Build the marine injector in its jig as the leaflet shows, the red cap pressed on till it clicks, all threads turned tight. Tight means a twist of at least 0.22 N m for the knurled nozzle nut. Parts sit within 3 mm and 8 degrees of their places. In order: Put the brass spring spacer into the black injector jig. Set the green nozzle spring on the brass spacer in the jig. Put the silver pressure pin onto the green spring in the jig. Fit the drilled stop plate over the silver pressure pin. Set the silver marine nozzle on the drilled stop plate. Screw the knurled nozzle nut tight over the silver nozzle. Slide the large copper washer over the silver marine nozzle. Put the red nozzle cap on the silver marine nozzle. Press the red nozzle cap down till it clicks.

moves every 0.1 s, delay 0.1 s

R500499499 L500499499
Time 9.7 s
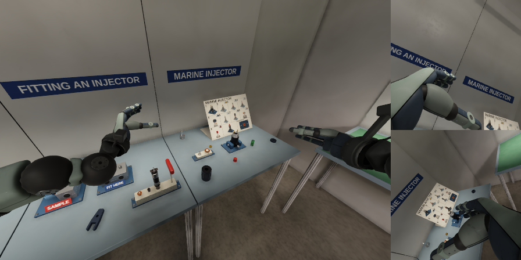C532 R571551329433514573573534560081t513490603i518589604m503590605r489590602e622559231 L459547349567505574567540437081t513510603i518411604m503411605r489410602e382559267 E508531

R500497499 L500497499
R500491499e500492501 L500491498e500492500
R499484498e500484500 L500484498e500484500
R499477498e500478501 L500477498e501478500
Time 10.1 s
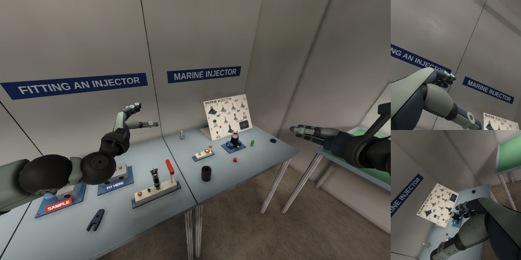C532 R571550329433514573573534560081t513490603i518589604m503590605r489590602e621559231 L459546349567505574567540437081t513510603i518411604m503411605r489410602e382558267 E508531

R499474498e499476501 L500473498e502475501
R500474499e499476501 L500474498e501475501
R500476499e500477501 L500476499e501476500
R500478499e500479501 L500478499e500478500
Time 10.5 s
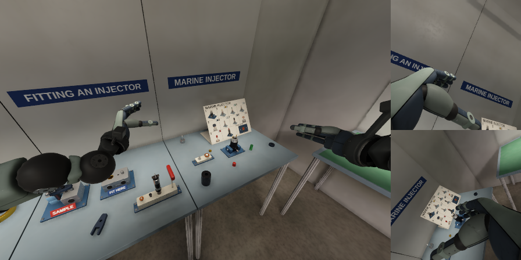C532 R571549329433514573573534560081t513490603i518589604m503590605r489590602e621558231 L459545349567505574566540437081t513510603i518411604m503411605r489410602e382557267 E508531

R500479499e500479501 L500478499e500479501
R500478499e500478500 L500478498e500479501
R499478498e500478500 L500478498e500478500
R499480498e500479500 L500480498e500480500
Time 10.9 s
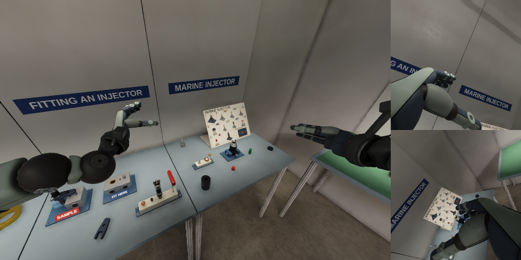C532 R571549329433514573573534560081t513490603i518589604m503590605r489590602e621559231 L459545349567505574566540437081t513510603i518411604m503411605r489410602e382559267 E508531

R500485499e501483500 L500484498e499484501
R500492499e501491500 Le498492501
L500498499
hold
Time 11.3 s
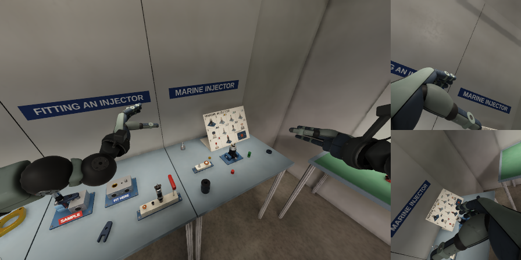C532 R571551329433514573573534560081t513490603i518589604m503590605r489590602e622559231 L459547349567505574566540437081t513510603i518411604m503411605r489410602e382559267 E508531

hold
hold
hold
B502498501
B505494504
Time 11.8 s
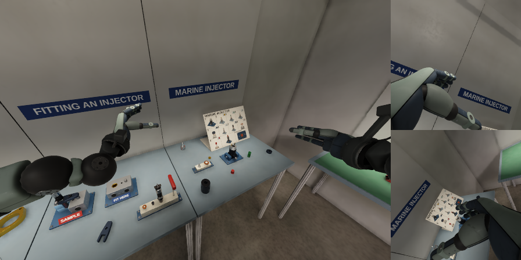C532 R571551329433514573573534560081t513490603i518589604m503590605r489590602e622559231 L459547349567505574567540437081t513510603i518411604m503411605r489410602e382559267 E508531

B508488507
B512483510
B516478512
L503499499 B520473515
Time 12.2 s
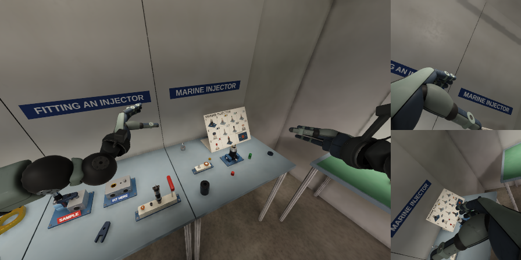C532 R572551330433514573573534560081t513490603i518589604m503590605r489590602e621559230 L460547349567505574567540437081t513510603i518411604m503411605r489410602e381559268 E508531

B523469517
B526465520
B529461523
B532457525
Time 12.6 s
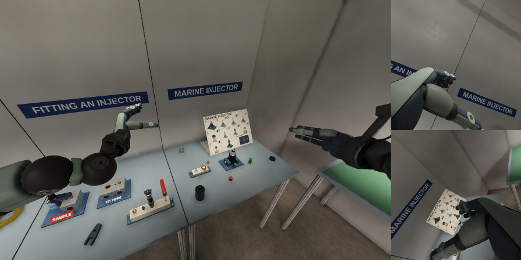C532 R572551330433514573573534560081t513490603i518589604m503590605r489590602e620559229 L459547349567505574567540437081t513510603i518411604m503411605r489410602e380559267 E508531

B535453527
B537450528
B539448530
B541446531
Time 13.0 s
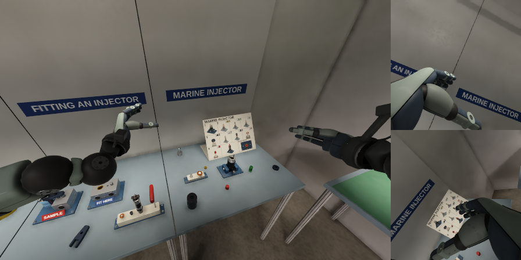C532 R571551330433514573573534560081t513490603i518589604m503590605r489590602e618559228 L459547349567505574566540437081t513510603i518411604m503411605r489410602e379559267 E508531

B543443533
B545442534
B545441535
B546440535
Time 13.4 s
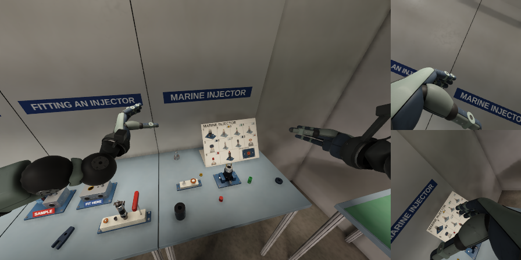C532 R571551329433514573573534560081t513490603i518589604m503590605r489590602e618559228 L459547349567505574566540437081t513510603i518411604m503411605r489410602e379559267 E508531

B546439535
B546440535
B545440534
B545441534
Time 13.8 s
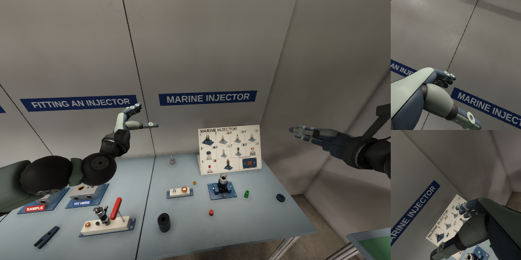C532 R571551329433514573573534560081t513490603i518589604m503590605r489590602e621559231 L459547349567505574566540437081t513510603i518411604m503411605r489410602e381559267 E508531

B544443533
B542445532
B540446531
B538449530
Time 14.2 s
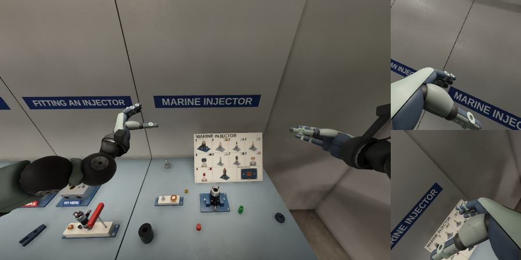C532 R571551329433514573573534560081t513490603i518589604m503590605r489590602e618559228 L459547349567505574566540437081t513510603i518411604m503411605r489410602e379559267 E508531

B537452528
B534455526
B531458524
B528463521
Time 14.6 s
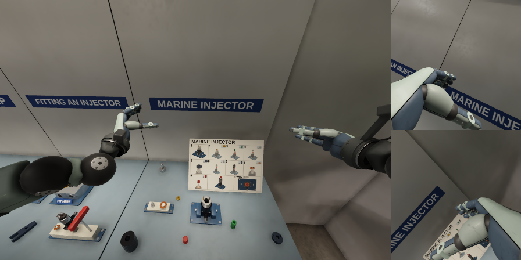C532 R571551329433514573573534560081t513490603i518589604m503590605r489590602e621559231 L459547349567505574566540437081t513510603i518411604m503411605r489410602e381559267 E508531

B525467519
B521471517
B517475514
B514480511
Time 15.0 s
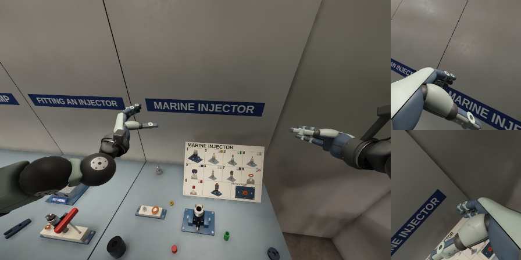C532 R571551329433514573573534560081t513490603i518589604m503590605r489590602e621559230 L459547349567505574566540437081t513510603i518411604m503411605r489410602e381559266 E508531

B511486508
B507491506
hold
hold
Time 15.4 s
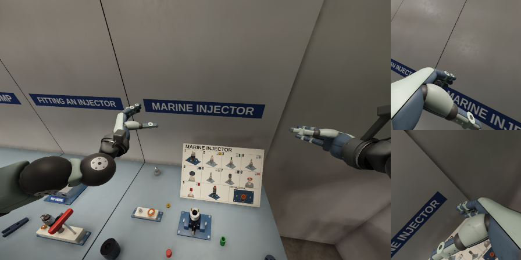C532 R571551329433514573573534560081t513490603i518589604m503590605r489590602e621559230 L459547349567505574566540437081t513510603i518411604m503411605r489410602e381559266 E508531

hold
hold
hold
hold
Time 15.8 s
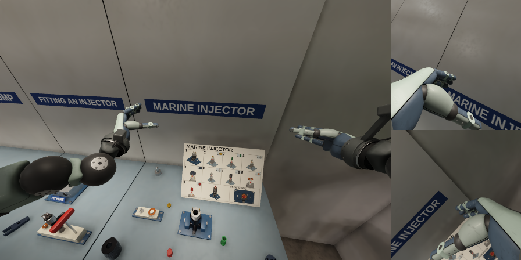C532 R571551329433514573573534560081t513490603i518589604m503590605r489590602e622559231 L459547349567505574567540437081t513510603i518411604m503411605r489410602e382559267 E508531

E498505
E491526
E481555
E473579
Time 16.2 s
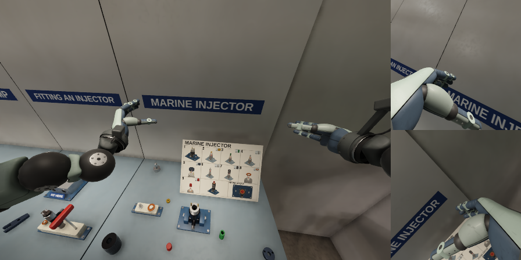C539 R567548333430514570570534563081t513490603i518589604m503590605r489590602e621556238 L454544348564505577569540440081t513510603i518411604m503411605r489410602e380556263 E505539

E471583
E478565
hold
hold
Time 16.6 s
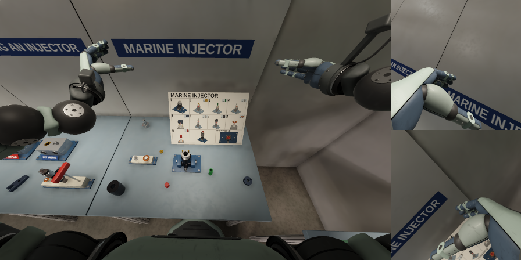C553 R557543342424514564564534569081t513490603i518589604m503590605r489590602e620551251 L443539346556505582574540447081t513510603i518411604m503411605r489410602e377551255 E500553

L500499498
hold
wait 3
Lm500501500
Li498500500m500516499r500509501
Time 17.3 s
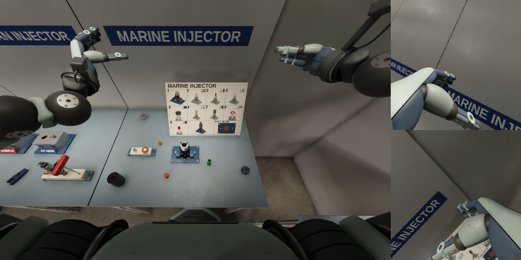C555 R556542343424514563563534570081t513490603i518589604m503590605r489590602e620551252 L442538346556505583575540447081t513510603i518411604m503411605r489410602e377550254 E500554

Li496500500m500537488r500536496
Li496500500m501547468r502554473
Li497500500m502535463r502543457
Lm501515473r502520463
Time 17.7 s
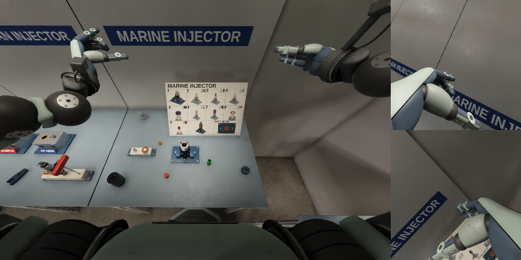C555 R556542343424514563563534570081t513490603i518589604m503590605r489590602e620551252 L442538346556505583575540447062t513510603i514411604m504460577r491464578e377550254 E500554

hold
Lm500501495r500501494
Lm500500496r500500496
Rm500499500 Lr500499496
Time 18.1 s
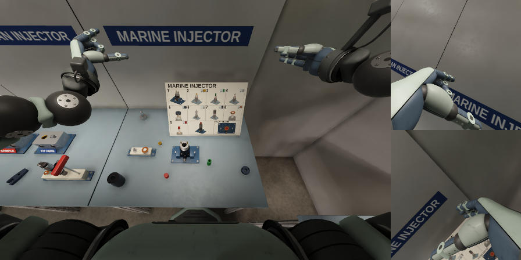C555 R556542343424514563563534570081t513490603i518589604m503590605r489590602e620551252 L442538346556505583575540447061t513511603i513411604m505463563r491467557e377550254 E500554

Ri498500500m500484499r500491501
Ri496500500m500463488r500464495
Ri496500500m501453468r502447473
Ri497500500m502465463r502457456
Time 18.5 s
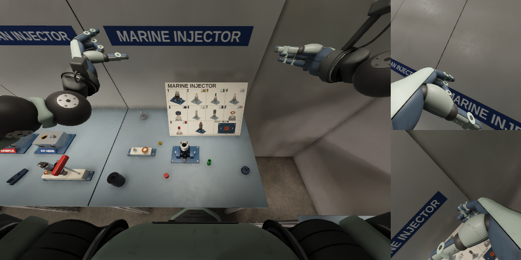C555 R556542343424514563563534570068t513490603i514589604m504552592r489553596e620551252 L442538346556505583575540447061t513511603i513411604m505463562r491466555e377550254 E500554

Rm501485473r502481464
Rr501496482
Rm500499495r500499494
Rm500500496r500500495
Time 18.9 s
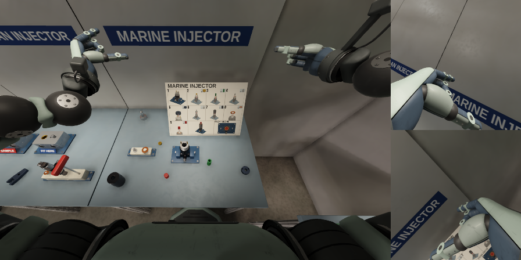C555 R556542343424514563563534570061t513489603i513589604m505537565r492533559e620551252 L442538346556505583575540447061t513511603i513411604m505463562r491466555e377550254 E500554

L501507499500502504500t500496501i500503501
Rr500501498 L501519499499506509500t500493501i500507501
L500532498499509515500t500491499i500509498
L500540497500512520500t500490494i500510493
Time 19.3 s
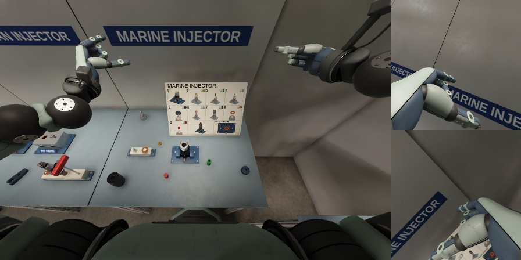C555 R556542343424514563563534570061t513489603i513589604m505537562r491534556e620551252 L443546346561513578565548441050t513504604i513419605m505463562r491466555e374560251 E500554

L500546497501514523500t500489489i500509489
R500499498 L502548498501515525500t500490488i500509489
L503549498500515525500t500490491i500509493
L504550499500515525500t500498499i500502500
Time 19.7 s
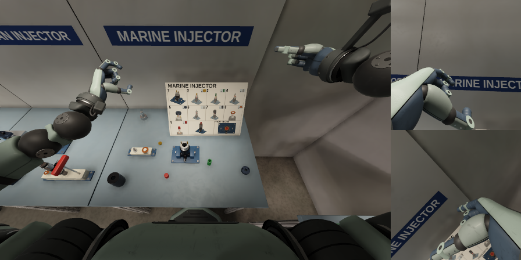C555 R556542343424514563563534570061t513489603i513589604m505537562r491534556e620551252 L444567346567535565532565431030t513490592i513432592m505463562r491466555e372571245 E500554

L504551499500515525500t500492499i501507499m500500498r500500498
L504551498499515526500t500500499i500503499m501500500r501500500
L504551498499515526500t500499498i500501498m500500501r500500501
L504551498499515525500t500499499i500502499r500500501
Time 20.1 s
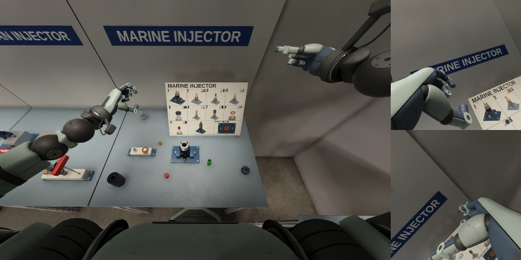C555 R556542343424514563563534570061t513489603i513589604m505537562r491534556e620550252 L445590345562560551492569429025t513487591i513436591m505463562r492466555e372572246 E500554

L505552499499515525500t500499500i500499500
L505551499500515525500t500499500
L505551498500515525500i500499500
L505552498499515525500
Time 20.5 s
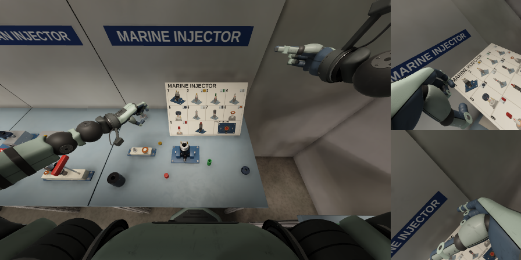C555 R556542343424514563563534570061t513489603i513589604m505537562r491534556e620550252 L447616344543582538448556436024t513485591i513435591m505463563r492466556e374567255 E500554

L506552498499514525500
L506552498500514525500
L506552497500515525500e520494539
L505552497499515525500
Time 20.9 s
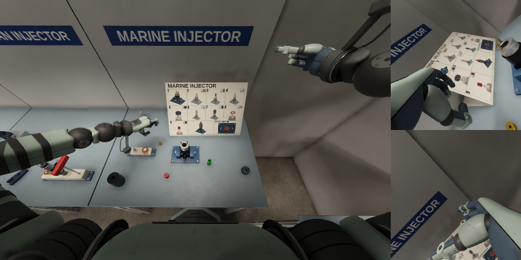C555 R556542342424514563563534570061t513489603i513589604m505537562r491534556e620550252 L448636344520593531422535448023t513485591i513436591m505463563r492466556e381562271 E500554

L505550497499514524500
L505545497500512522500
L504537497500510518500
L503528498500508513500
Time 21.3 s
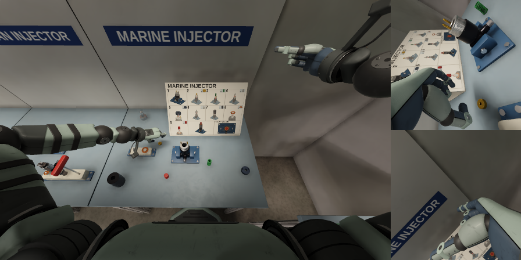C555 R556542342424514563563534570061t513489603i513589604m505537562r491534556e620551252 L449655343496596529407507463023t513485591i513436591m505463563r492466556e392562285 E500554

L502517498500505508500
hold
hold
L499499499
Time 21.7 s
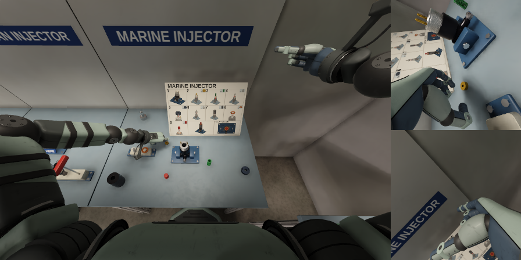C555 R556542342424514563563534570061t513489603i513589604m505537562r491534556e620551252 L449660343490595529405500467023t513485591i513436591m505463563r492466556e395562289 E500554

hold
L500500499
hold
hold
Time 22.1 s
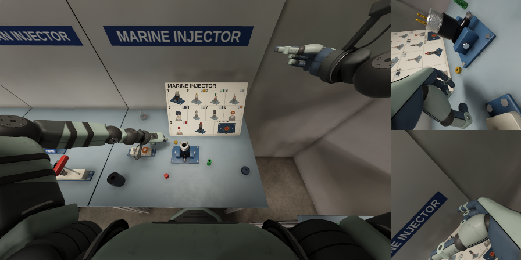C555 R556542342424514563563534570061t513489603i513589604m505537562r491534556e620551252 L449660343490595529406500467023t513485591i513436591m505463563r492466556e395563289 E500554

L509499500500503500500
L519499501500505500500
L528499501500507500500
L532499502500509500500e520503516
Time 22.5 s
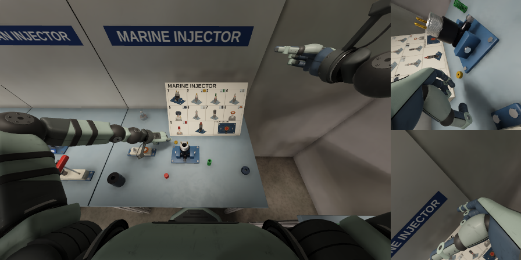C555 R556542342424514563563534570061t513489603i513589604m505537562r491534556e620551252 L456660344492595530404500473023t513485591i513436591m505463563r492466556e400562293 E500554

L532499502500509500500e520503515
L529500501500508500500e518504513
L523499500501507500500
L516500500501505500500
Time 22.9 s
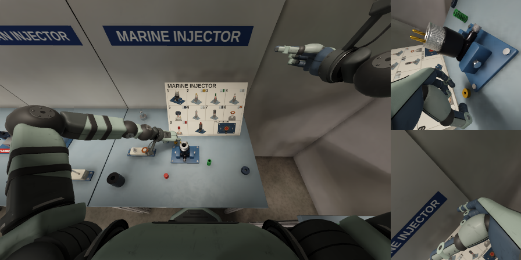C555 R556542342424514563563534570061t513489603i513589604m505537562r491534556e620550252 L469660345495595531401500485023t513485591i513436591m505463563r492466556e407563298 E500554

L508499500
hold
L500499499
hold
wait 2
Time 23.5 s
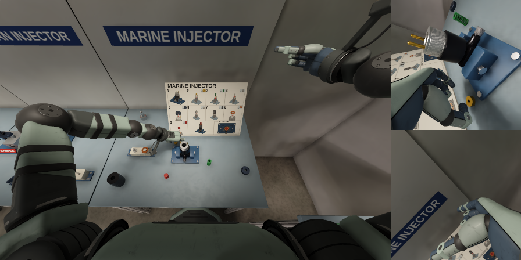C555 R556542342424514563563534570061t513489603i513589604m505537562r491534556e620551252 L471660345496595531401500487023t513485591i513436591m505463563r492466556e409564299 E500554

L499499499
L498499498
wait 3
L499506503t500497500i500503500
L498512506500501500500t501495500i501505500
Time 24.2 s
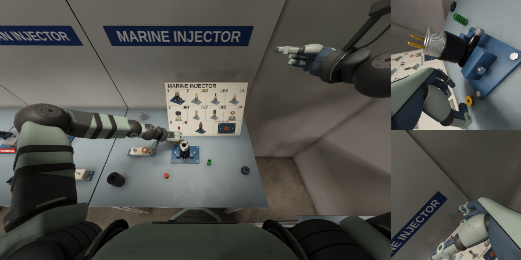C555 R556542342424514563563534570061t513489603i513589604m505537562r491534556e620551252 L471660345496595531401500487023t513485591i513436591m505463563r492466556e409564299 E500554

L498516507t501496500
L498516507i501505500
L499514505t500499500i500505501
L499510503t500498500
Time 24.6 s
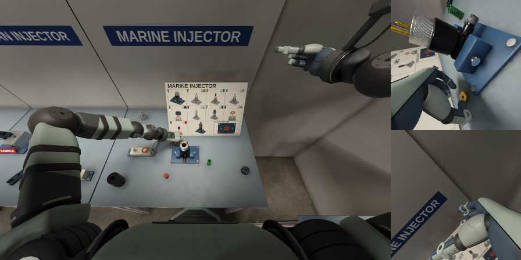C555 R556542342424514563563534570061t513489603i513589604m505537562r491534556e620551252 L470666348496595531401500488016t514481591i515442591m505463563r492466556e411569301 E500554

L499505501t500497500i500505500
L499501500t501496500i501506500
Lt501496500i501506500
Li501505500
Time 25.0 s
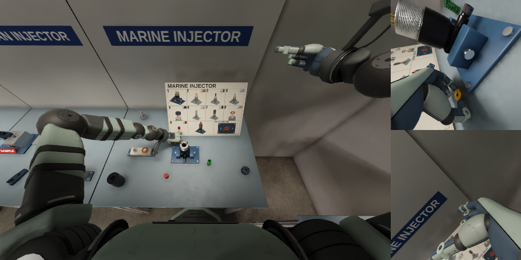C555 R556542342424514563563534570061t513489603i513589604m505537562r491534556e620551252 L470669349496595531401500488010t514478591i515447592m505463562r492466556e412570301 E500554

Lt500500499i500502498
Lt500497498i501504497m500500497r500500498
L499498499500499500500i500503497
L500490499500495500500t500495498i500504498r500500497
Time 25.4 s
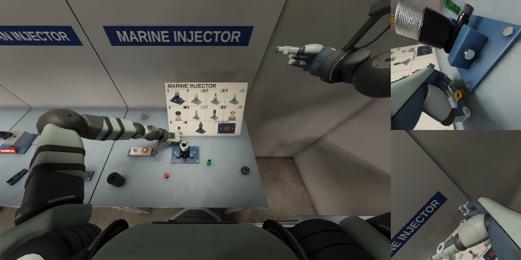C555 R556542342424514563563534570061t513489603i513589604m505537562r491534556e620551252 L470668349496595531401500488009t515477590i515449592m505463561r492466554e412570301 E500554

L500479499500490500500m500500497
L501468499500484500500t500497499i501505498r500500498
L502461498500479500500m500500497r500500498
L503455497501475500500e495473492
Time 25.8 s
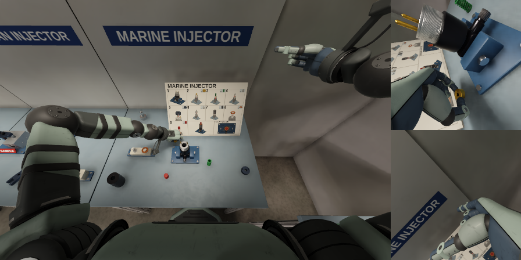C555 R556542342424514563563534570061t513489603i513589604m505537562r491534556e620551252 L470659349491595530404500470008t515476590i515448592m505463558r492466552e410562299 E500554

L504453494500473500500m501500498r500500498
L506454491500472500500
L509459487500471501500
L514468479500471501500m500499499r500499499
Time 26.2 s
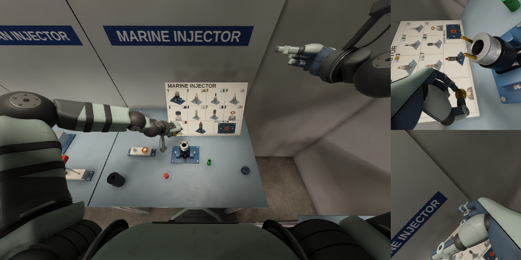C555 R556542342424514563563534570061t513489603i513589604m505537562r491534556e620550252 L473638345479595523427500432008t515476591i515448592m506463555r492466550e414548297 E500554

L518476473500472500500
L520487470500476500500
L519496471500481500500
L514503476500487500500e544498506
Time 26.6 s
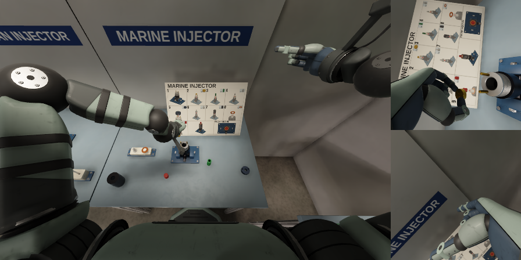C555 R556542342424514563563534570061t513489603i513589604m505537562r491534556e619550252 L479632335473595516451501413008t515476591i515448592m506462555r492465549e436538300 E500554

L509504483500492500500
L504504490
hold
L499500498500499500500
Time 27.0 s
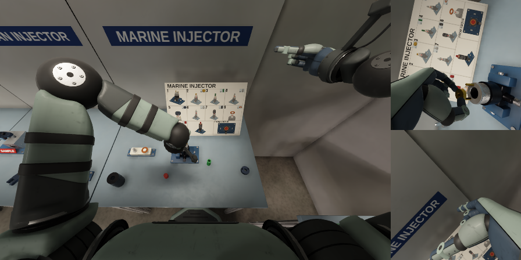C555 R556542342424514563563534570061t513489603i513589604m505537562r491534556e619550252 L483633329472595513460501408008t515476591i515448592m506462555r492465549e444538300 E500554

hold
hold
L500499500497500500500
L500500501493500499500
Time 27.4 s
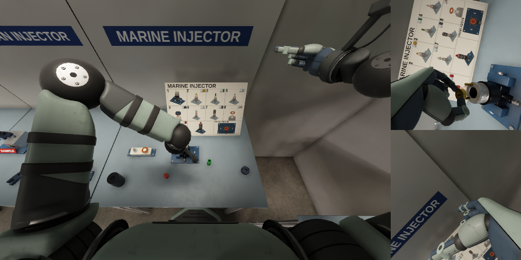C555 R556542342424514563563534570061t513489603i513589604m505537562r491534556e619550252 L483633329471595513461501408008t515476591i515448592m506462555r492465549e444538300 E500554

L499500501492500499500
L499500501492500499500
L500500500492500499500
L500499500492500499500
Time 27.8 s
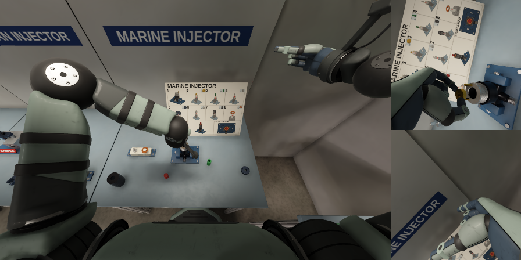C555 R556542342424514563563534570061t513489603i513589604m505537562r491534556e620550252 L484634329472596501461490408008t515476591i515448592m506462555r492465549e439539300 E500554

L500499500492500499500
L500499501493500499500
hold
hold
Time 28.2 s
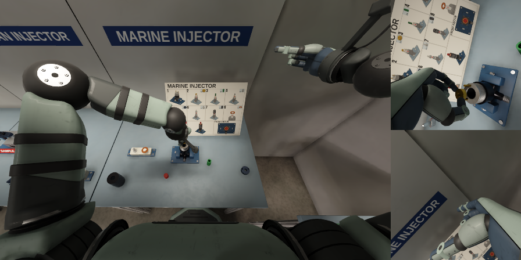C555 R556542342424514563563534570061t513489603i513589604m505537562r491534556e619551252 L484633330474596491461481410008t515476591i515448592m506462555r492465549e436539300 E500554

hold
L498502498
L498505498499500499500
L498508499
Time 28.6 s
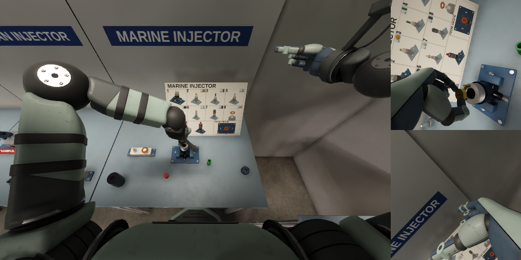C555 R556542342424514563563534570061t513489603i513589604m505537562r491534556e619551252 L484635329474596491461481410008t515476591i515448592m506462555r492465549e436540301 E500554

L499510499
L499511499
L499510499
L499506499
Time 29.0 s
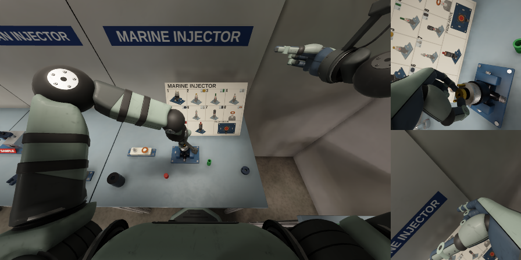C555 R556542342424514563563534570061t513489603i513589604m505537562r491534556e619550252 L484639329474596490461480410008t515476591i515448592m506462555r492465549e437543302 E500554

hold
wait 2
L499500499
L500501499501500500500
hold
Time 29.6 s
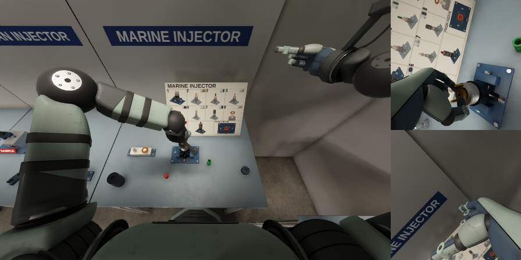C555 R556542342424514563563534570061t513489603i513589604m505537562r491534556e619550252 L484640329474596490461480410008t515476591i515448592m506462555r492465549e437544303 E500554

L499501499
L499501499
hold
hold
